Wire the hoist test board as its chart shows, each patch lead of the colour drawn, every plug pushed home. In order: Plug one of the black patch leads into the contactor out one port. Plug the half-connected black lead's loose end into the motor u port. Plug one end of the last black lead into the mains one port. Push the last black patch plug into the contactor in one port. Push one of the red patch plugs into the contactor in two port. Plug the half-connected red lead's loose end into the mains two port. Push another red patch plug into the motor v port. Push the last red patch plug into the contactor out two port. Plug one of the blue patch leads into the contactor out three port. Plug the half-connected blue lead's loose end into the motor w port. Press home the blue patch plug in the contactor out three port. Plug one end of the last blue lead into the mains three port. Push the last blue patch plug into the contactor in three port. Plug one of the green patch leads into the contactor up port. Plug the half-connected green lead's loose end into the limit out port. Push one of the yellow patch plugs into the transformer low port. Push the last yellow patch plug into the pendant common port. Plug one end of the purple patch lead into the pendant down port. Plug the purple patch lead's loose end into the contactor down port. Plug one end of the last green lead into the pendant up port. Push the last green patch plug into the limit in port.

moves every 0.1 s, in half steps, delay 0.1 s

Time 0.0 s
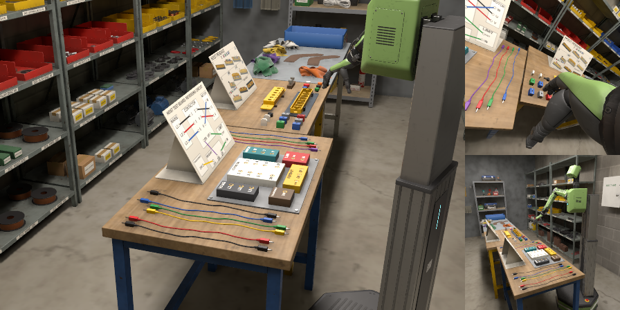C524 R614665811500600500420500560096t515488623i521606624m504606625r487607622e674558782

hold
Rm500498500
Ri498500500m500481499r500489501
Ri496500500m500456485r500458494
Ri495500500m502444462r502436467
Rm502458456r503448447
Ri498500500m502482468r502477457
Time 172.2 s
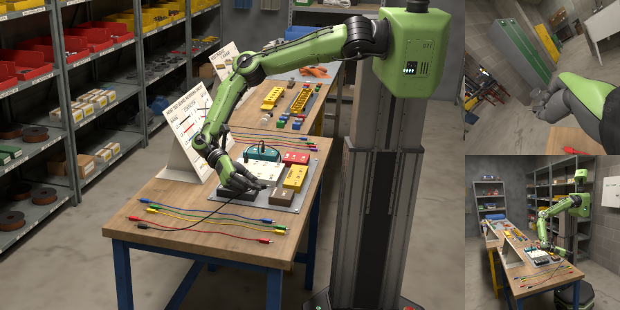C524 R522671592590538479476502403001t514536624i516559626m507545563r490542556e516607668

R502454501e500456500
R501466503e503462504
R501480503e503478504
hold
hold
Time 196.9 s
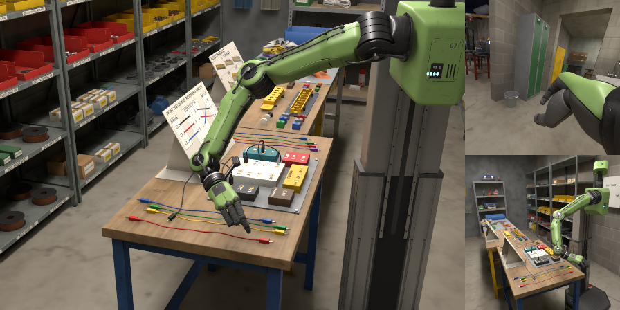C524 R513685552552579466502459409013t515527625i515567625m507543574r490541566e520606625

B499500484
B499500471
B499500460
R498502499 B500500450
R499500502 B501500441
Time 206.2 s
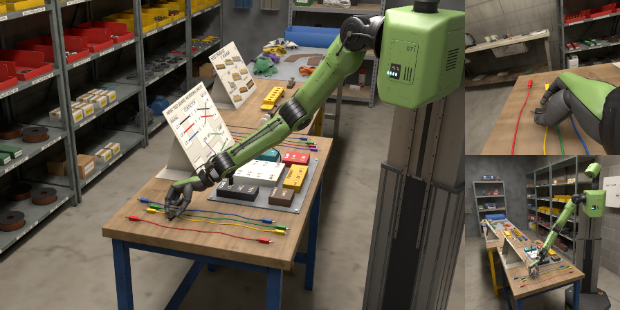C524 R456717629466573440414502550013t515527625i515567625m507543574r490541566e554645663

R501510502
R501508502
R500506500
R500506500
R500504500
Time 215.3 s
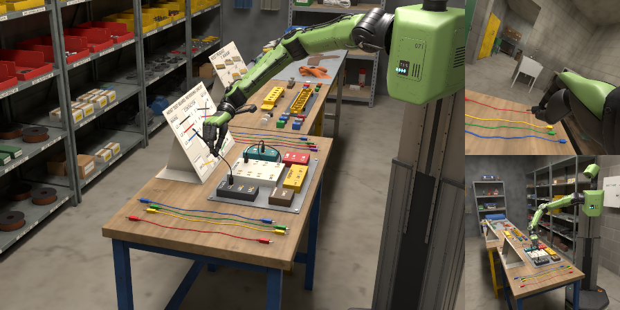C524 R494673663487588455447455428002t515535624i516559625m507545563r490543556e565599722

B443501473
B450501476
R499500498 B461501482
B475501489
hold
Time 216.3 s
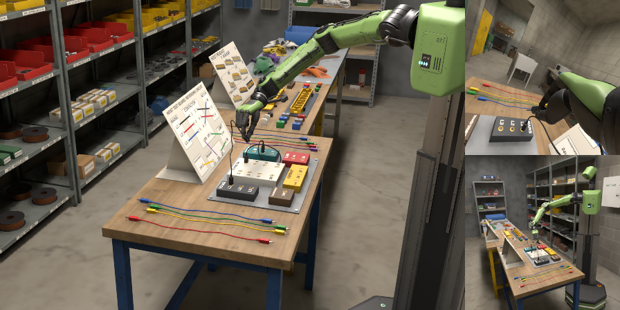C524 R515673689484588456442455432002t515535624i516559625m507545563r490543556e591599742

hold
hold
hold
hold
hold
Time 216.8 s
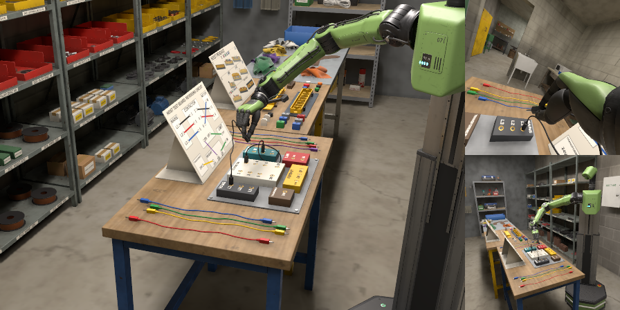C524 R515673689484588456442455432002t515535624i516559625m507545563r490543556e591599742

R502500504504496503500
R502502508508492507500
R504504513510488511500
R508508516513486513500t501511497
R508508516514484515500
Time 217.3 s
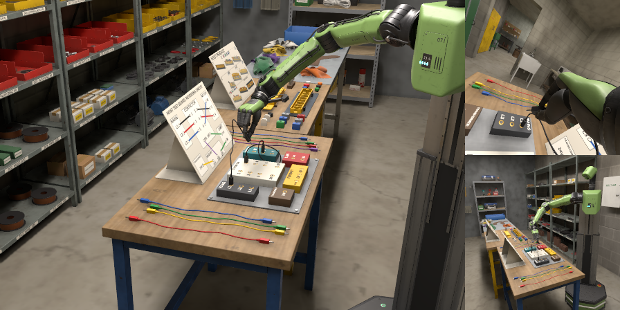C524 R516674691481590461450456425002t515535624i516559625m507545563r490543556e590598743

R506506513515484517500
R504504509517484516500
R502502504518482518500
R500502500518482518500
R499500498518484518500
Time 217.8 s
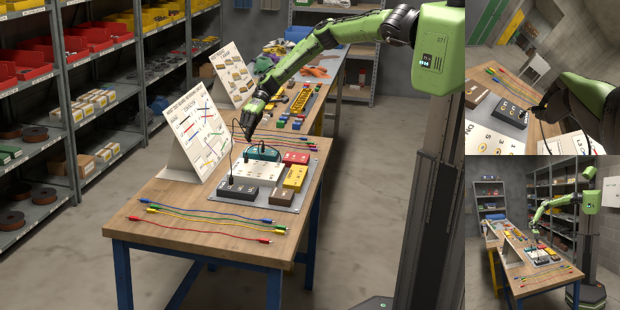C524 R517676694471591471470462412002t516535625i516559625m507545563r490543556e589594743

R499500498517484516500
R501502497516484519500
R503506501514484520500
R504510504514484520500
R507512510512484519500
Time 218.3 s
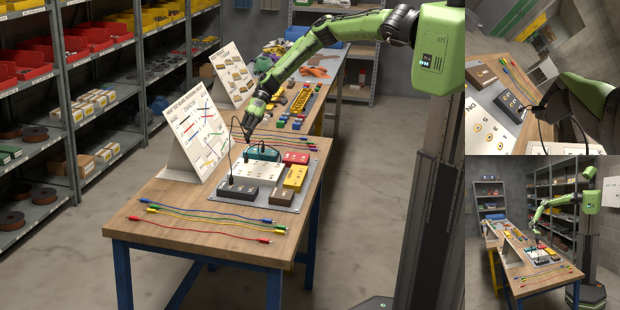C524 R516677694460589479489472405002t516535625i516559625m507545563r490543556e587592743

R509514513510484520500
R513518518508484521500
R514522520509486522500
R513524521508490521500
R508526521508494521500
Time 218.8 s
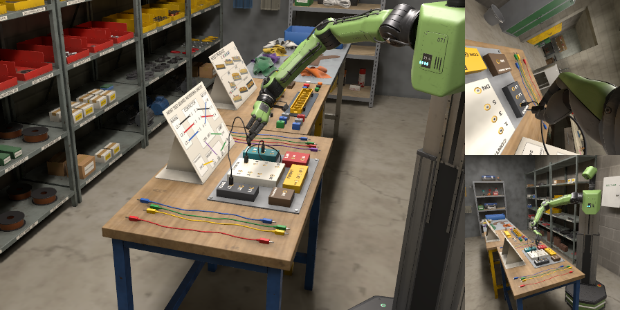C524 R519682699446582480506479402002t516535625i516559625m507545563r490543556e591596744

R503528519506502517500
R498530514504510513500
R491528509503518510500
R487528504501522506500
R487530502500524504500
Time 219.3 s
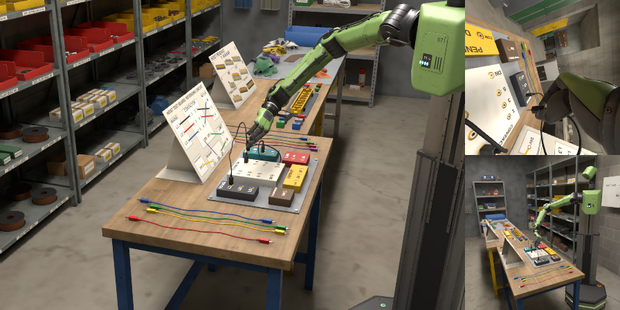C524 R517689703435575489498483401002t516535625i516559625m507545563r490543556e598606744

R488532499499526503500
R492534497499526503500
R494536496499524503500
R496534497498520501500
R498530496498518501500
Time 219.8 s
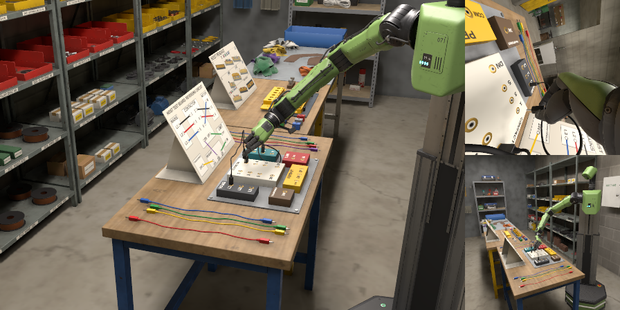C524 R515698703433574502477482404002t516535625i516559625m507545563r490543556e604618740

R500524496500512500500
R502516495500508500500
R501508497
R499502498500502500500
R500500500
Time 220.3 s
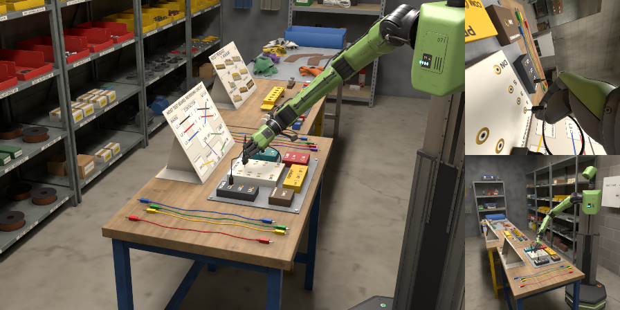C524 R515701703433574507470482406002t516535625i516559625m507545563r490543556e607622738

hold
hold
R499498498
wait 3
R499500498501500502500
hold
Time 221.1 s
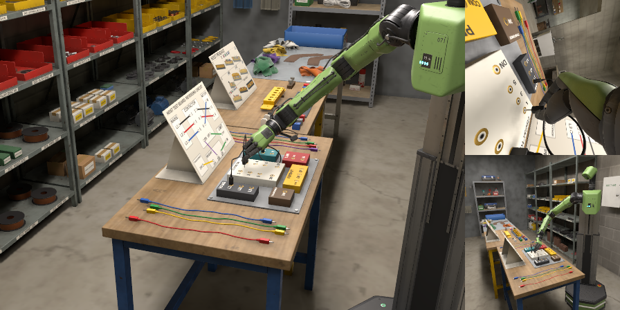C524 R515701702433574507470482406002t516535625i516559625m507545563r490543556e606623738

hold
R500500500501500502500
R500500500501498502500
R499500498
R499500498501500502500
hold
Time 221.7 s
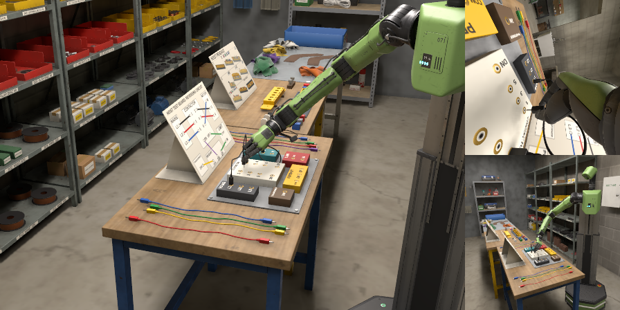C524 R515701702432573507471482406002t516535625i516559625m507545563r490543556e607623737

R498500501501500502500
R498502501
R499502498501498502500
R499500498502498504500
R499500498
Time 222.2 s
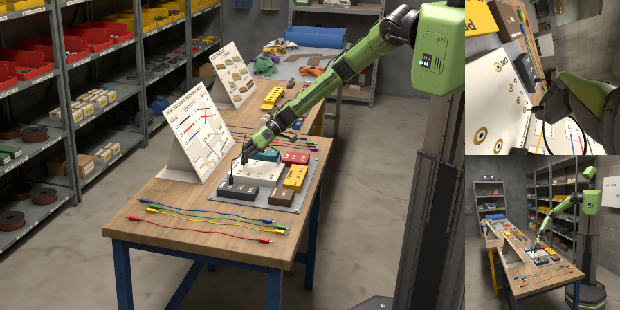C524 R514702702431572507472482406002t516535625i516559625m507545563r490543556e607624737

hold
R499500498501500502500
R499500498
R499500498501500502500
hold
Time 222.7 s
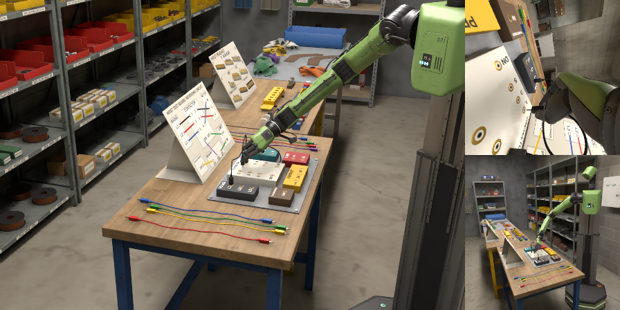C524 R514702702430571507473483405002t516535625i516559625m507545563r490543556e607625736

R501500497501500502500
hold
hold
R500500500501500502500
hold
hold
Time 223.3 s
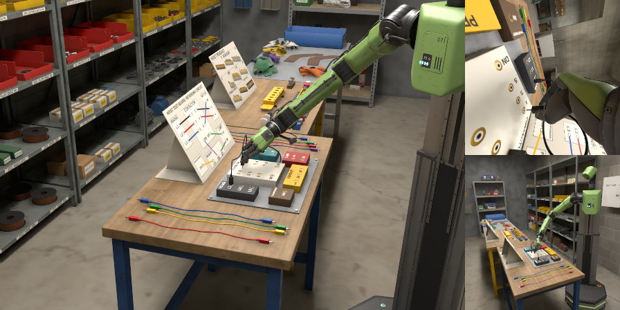C524 R514702702429570508473483405002t516535625i516559625m507545563r490543556e607625736

R500500500
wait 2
R497502499501506497500
R496506496504512494500
R496506496502512495500
R496504496501508497500
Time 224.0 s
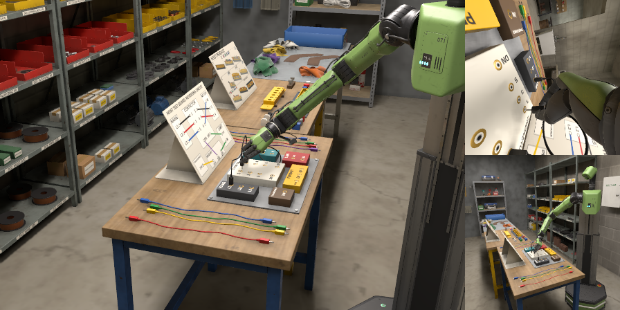C524 R513703701431571512468485406002t516535625i516559625m507545563r490543556e607626735

R495504498500506500500
R495504498
R497504499500504500500
R497504499
R499504498500502500500
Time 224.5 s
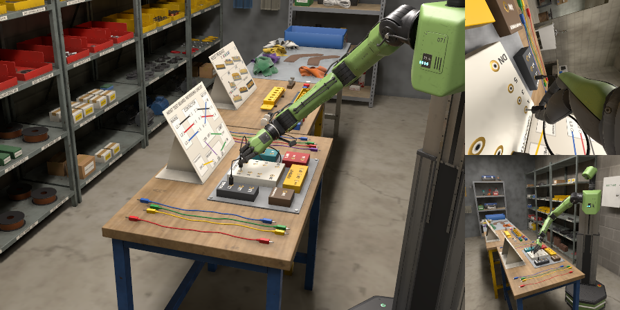C524 R512704701432572515464485408002t516535625i516559625m507545563r490543556e607628734

R500504500
R502504499
hold
hold
hold
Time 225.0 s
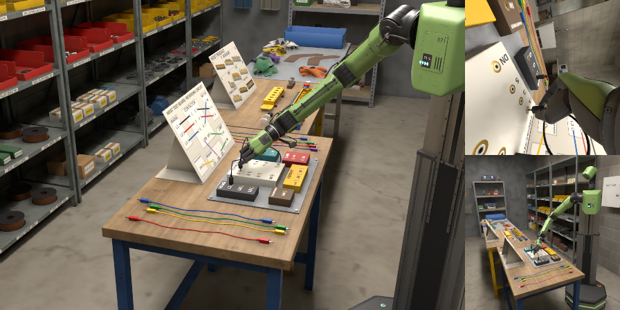C524 R512705701432572516463485408002t516535625i516559625m507545563r490543556e608629733

hold
hold
R501506502499498503500t501514495i502488496
R502512504498496505500t501515495i502487496
R502512504t502516494i503486495
R502510504t503518493i503482493
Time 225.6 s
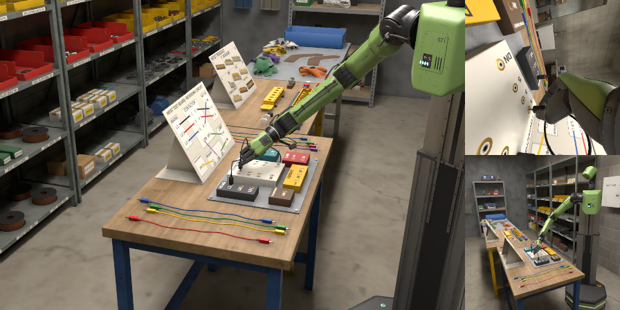C524 R512706701430570514465483408000t514537624i516559626m507545563r490543556e608630732

R502510504499502498500t505521491i504478490
R502510504t505523490i504475489
R501506502502502499500t505526488i505473487
Rt506527487i505471486
hold
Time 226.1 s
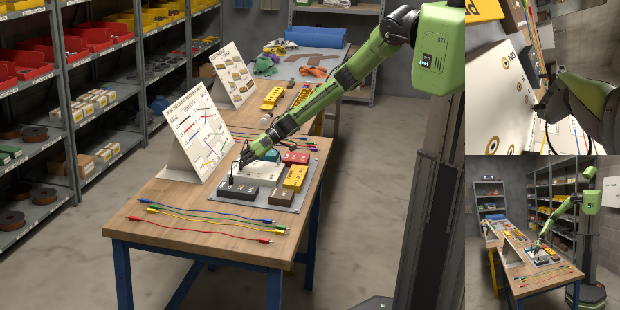C524 R512708702430570515464484408000t514539623i517558625m507545563r490543556e608631731

hold
R501502502t507526487i505471485
R499502503
R499506503499502498500
R502510504
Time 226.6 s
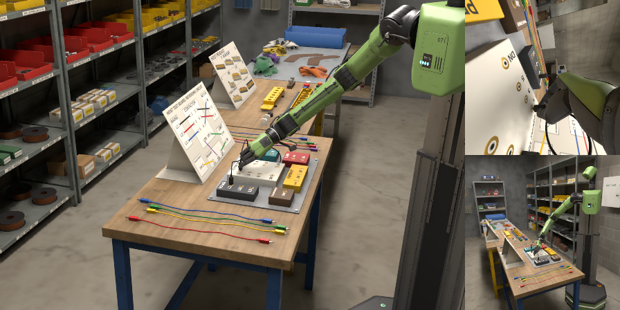C524 R512708702430570515464484408000t514539623i516558625m507545563r490543556e608631731

R506512504
R506514504501502497500i506472486
R503514505501504497500
R501514506501504497500
Rt509526488i506470485
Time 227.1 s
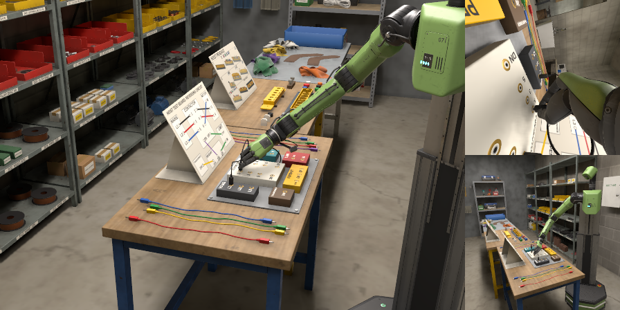C524 R513708701431570516462483409000t513539623i516560625m507545563r490543556e608632730

R504512507
hold
hold
hold
hold
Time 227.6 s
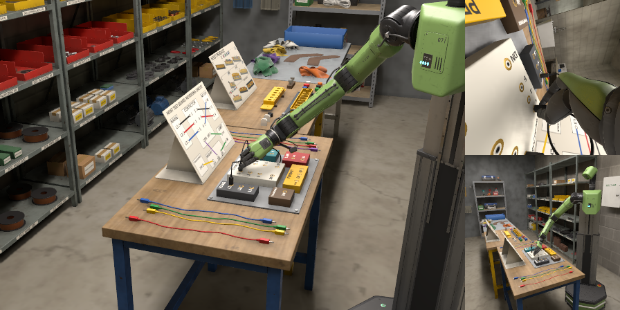C524 R512709702431570516462484409000t514539623i516560626m507545563r490543556e608632730

R502502504500500500500t509526487
R499500503t507520491i504477490
R499500503t502507498i501492498
R501500502t499499500i499501500
Rt498498500i496502500
Rt499497500i499503500
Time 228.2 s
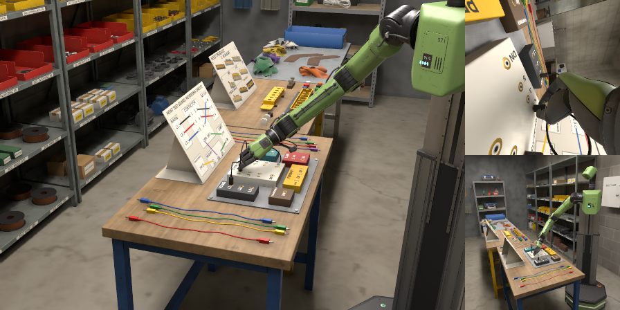C524 R512709702431571516462483409002t514537623i516563626m507545563r490543556e608632730

Rt500496500i499503499
Rt500492501i498505499m500499505r500498504
Rt501493501m500499506r500497506
Ri499501500m499501507r500498507
Rt501497500i500499500m499500506r500499506
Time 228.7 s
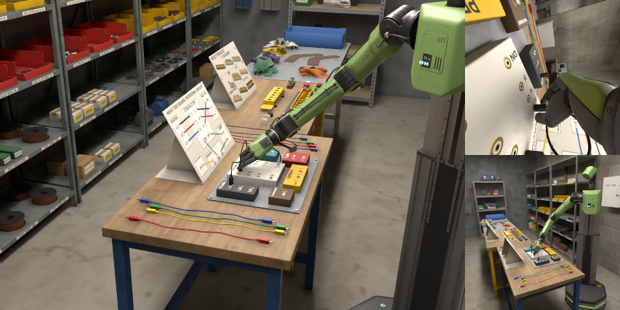C524 R512709702431571516462484409012t514529624i515568625m507544568r490541561e608632730

Rm499500505r500500504
R504494500499498498500m500499504r500500503
R507488501498498496500m500500502
R510482502497498495500
R513476503496498491500m500500501
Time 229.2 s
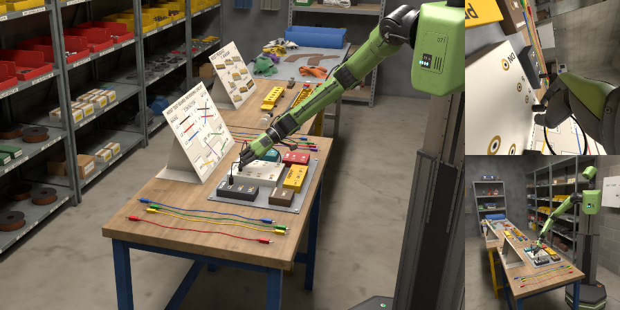C524 R514707702433572514463484409013t515527624i515567625m506543573r490541566e608629733

R514470502495496489500
R517468503494494487500i500499500
R519468502493494486500
R518468500494494483500
R519468497494492483500
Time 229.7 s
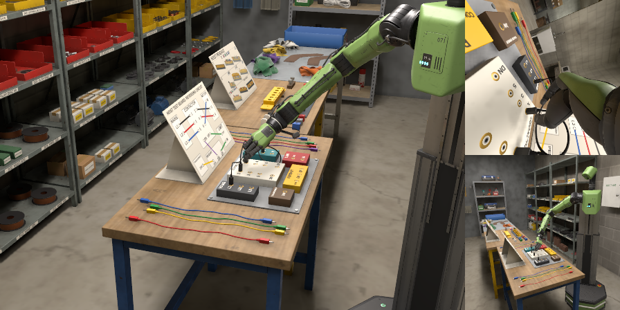C524 R518699702441581507465483408013t515527624i515567625m506543574r490541566e605616741

R521470494493492481500
R522474491490492480500
R522476491489492479500
R522476491489490479500
R521478489489490479500
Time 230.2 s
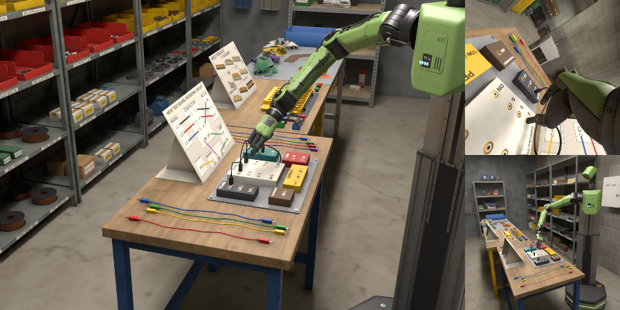C524 R524693700457590496469481407013t515527624i515567625m506543574r490541566e597602745

R520478490488492477500
R521478492488492477500
R520478495488492477500
R517476494488492477500
R511468490487492475500
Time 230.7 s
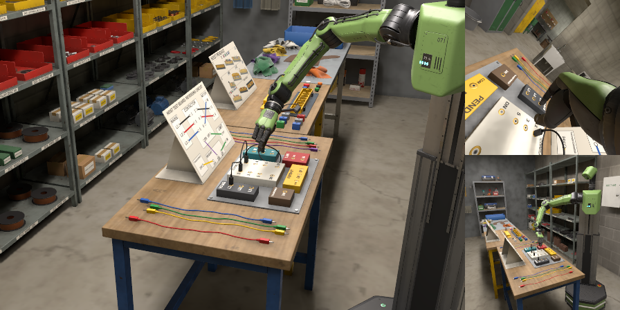C524 R530687697477596484472477407013t515527624i515567625m506543574r490541566e590592744

R504460482487494473500
R500452473486494471500
R497446468486494471500
R495440462486494471500
R493434459487496470500
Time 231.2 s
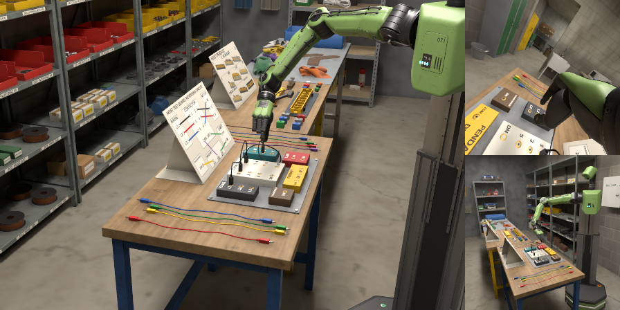C524 R531675690503596471471473408013t515527624i515567625m506543574r490541566e581583740

R491428455488496468500
R492424453490496467500
R494420452493496468500
R496418453496496466500
R497416454499496467500
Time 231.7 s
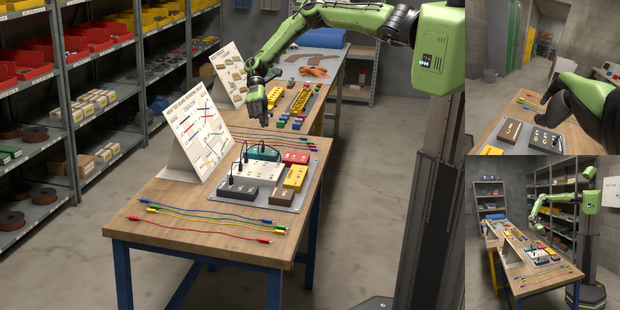C524 R530654678531588465466476409013t515527624i515567625m506543574r490541566e572572733

R501416457499496467500
R502424463501496470500
R504436469504496476500
R504452478504498482500
R504466485503500487500
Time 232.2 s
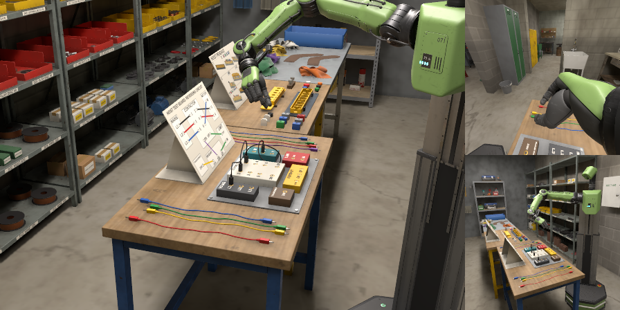C524 R531636669553579469465487407013t515527624i515567625m506543574r490541566e567562726

R503482492501500493500
hold
hold
hold
hold
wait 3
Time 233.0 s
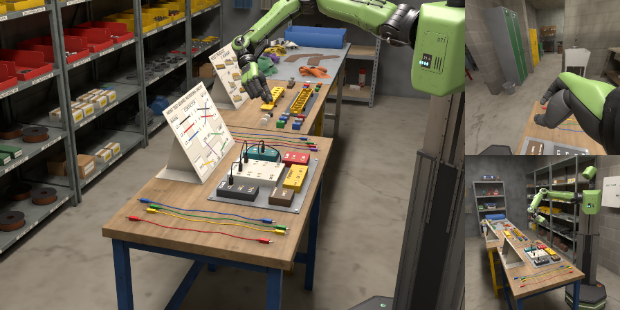C524 R531634668555577469464488407013t515527624i515567625m506543574r490541566e567561726

B500500505
R501498497 B500500519
B500500537
B500500553
R499500494 B500500561
B499500562
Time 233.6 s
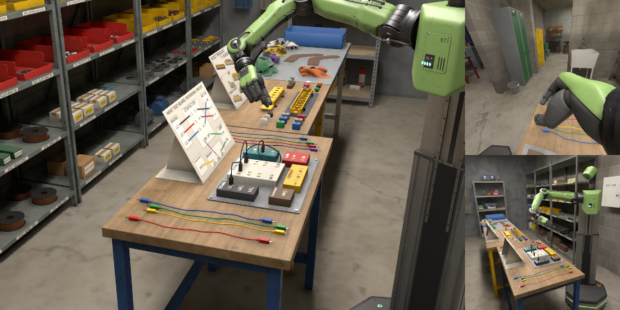C524 R530633651558577475475488404013t515527624i515567625m506543574r490541566e557561710

B499500554
B499500541
B500500521
B505500506
R499500504 B517500499
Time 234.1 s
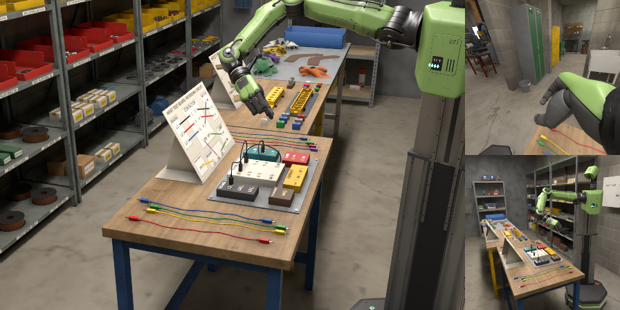C524 R531633630561577485490488401013t515527624i515567625m506543574r490541566e549561695

B533500496
B547499490
B555499489
B557498491
B553498493
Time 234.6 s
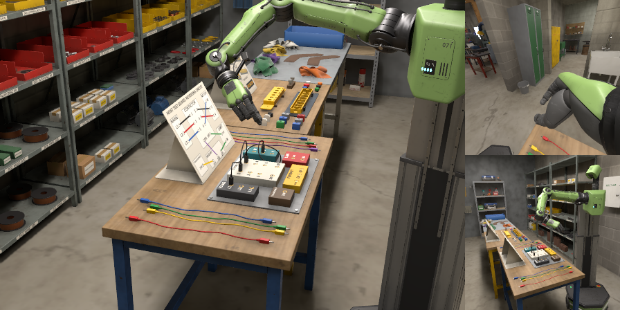C524 R517634612562577485491488401013t515527624i515567625m506543574r490541566e534561676

B543498494
B529498497
B513498497
hold
hold
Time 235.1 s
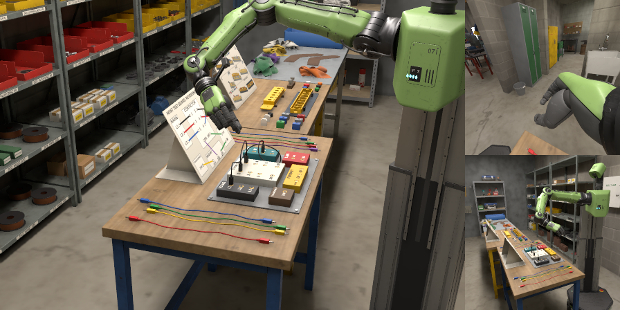C524 R506634601562577484489489401013t515527624i515567625m506543574r490541566e527561668

hold
hold
hold
hold
hold
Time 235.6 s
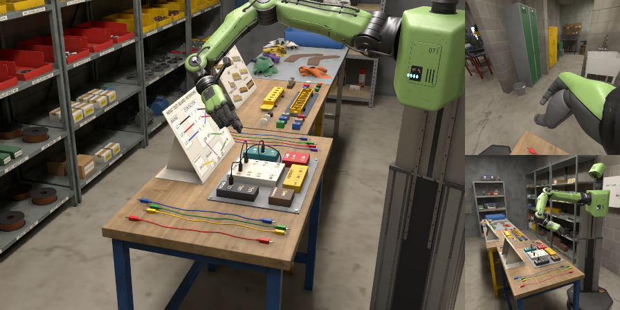C524 R507634602561577484489488401013t515527624i515567625m506543574r490541566e527561667

hold
hold
hold
R500502498 B500500500
R500506500e500508500
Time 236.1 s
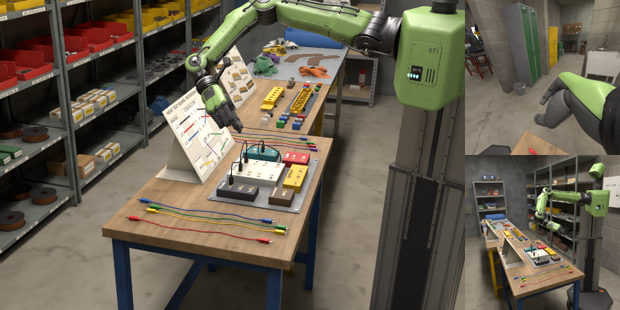C524 R507633602561577484489488401013t515527624i515567625m506543574r490541566e527561667

R502514502e500516500
R500524500e500526500
R500532498e500532500
R500540498e500540500
R500544500e500542500
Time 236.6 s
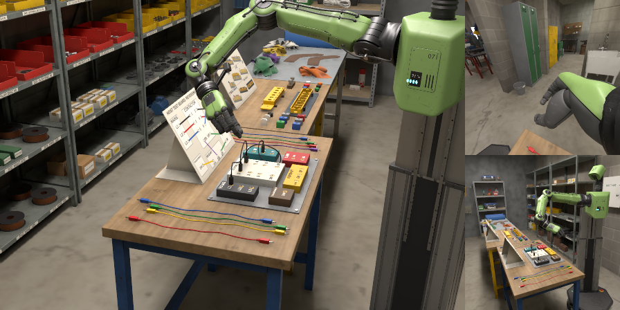C524 R507639602561577484489488401013t515527624i515567625m506543574r490541566e527568667

R500552500e500546500
R500552500e500548500
R500554498e500548500
R500548498e500546500
R500548498e500546500
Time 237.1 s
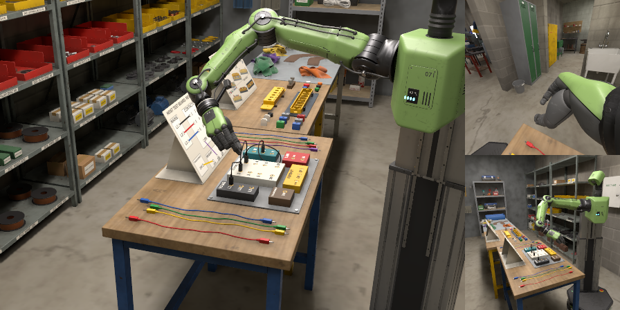C524 R508653602561578484489489401013t515527624i515567625m506543574r490541566e527580667

R498546498e500546500
R500546498e500546500
R500548498e500546500
R500550498e500546500
R498546500e500546500
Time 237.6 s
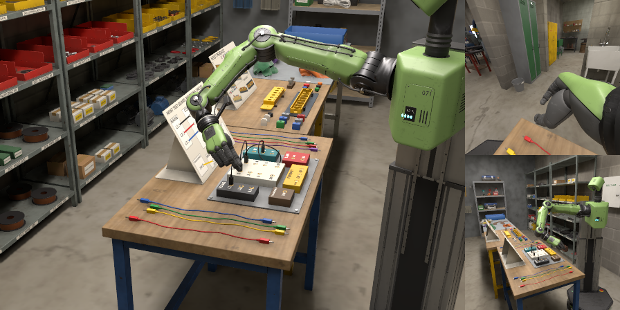C524 R508665602561578484489488401013t515527624i515567625m506543574r490541566e527593667

R498544500e500546500
R500546498e500546500
R500548498e500546500
R500548498e500546500
R500548498e500546500
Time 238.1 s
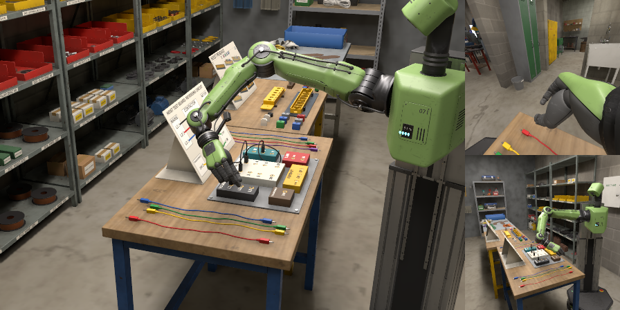C524 R507678602561578484489488401013t515527624i515567625m506543574r490541566e527605667

R500550498e500546500
R498548498e500546500
R498546500e500546500
R500546498e500546500
R500548498e500546500
